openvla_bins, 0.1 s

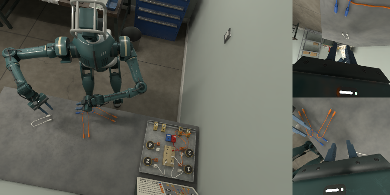R -666 89 1216, 32 66 67, -61 69 -39, 33. L -503 68 1310, -88 24 41, 6 91 -40, 27. Base. Camera 2203, 12 -41 -91

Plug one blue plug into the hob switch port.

128 128 128 128 128 128 76 123 132 137 128 127 127 62 128 128 128
